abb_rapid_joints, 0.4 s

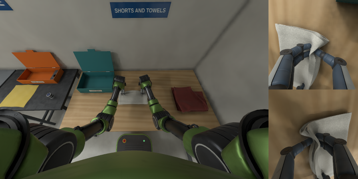R joints -16 20 75 -9 -72 -160, 580 -85 23, -26 1 -96, -96 7 26, 6, tips 0 -9 140, 12 14 144, -12 14 144. L joints -12 18 79 -8 -72 -161, 576 118 22, -26 -3 -97, 96 10 -26, 5, tips 0 10 140, 12 -13 144, -12 -12 143. Torso joints 662. Base. Head 0 58. Camera 103 0 853, 53 0 -85, 0 -100 0
T_ROB_R: MoveAbsJ [-15.7,19.9,75.4,-8.7,-72.0,-159.5], vmax, fine, tool0;
T_ROB_R: g_MoveTo 6.1;
T_ROB_R: Set_thumb [0.0,-9.3,140.3];
T_ROB_R: Set_index [11.5,13.8,144.2];
T_ROB_R: Set_middle [-11.5,14.1,143.8];
T_ROB_L: MoveAbsJ [-12.0,17.6,78.5,-7.7,-72.4,-161.0], vmax, fine, tool0;
T_ROB_L: g_MoveTo 5.3;
T_ROB_L: Set_thumb [0.0,9.9,140.0];
T_ROB_L: Set_index [11.5,-13.1,143.6];
T_ROB_L: Set_middle [-11.5,-12.1,143.5];
Set_torso [662.1];
Set_base [0.0,0.0,0.0];
Set_head [0.0,58.0];

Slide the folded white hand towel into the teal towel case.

T_ROB_R: MoveAbsJ [-15.8,19.2,76.6,-8.7,-72.5,-159.5], vmax, fine, tool0;
T_ROB_R: g_MoveTo 20.3;
T_ROB_R: Set_thumb [0.0,-18.7,145.4];
T_ROB_R: Set_index [11.5,17.3,145.9];
T_ROB_R: Set_middle [-11.5,19.1,146.0];
T_ROB_L: MoveAbsJ [-12.2,16.9,79.6,-7.8,-72.8,-160.9], vmax, fine, tool0;
T_ROB_L: g_MoveTo 20.0;
T_ROB_L: Set_thumb [0.0,19.0,145.2];
T_ROB_L: Set_index [11.5,-17.1,146.1];
T_ROB_L: Set_middle [-11.5,-17.2,145.9];
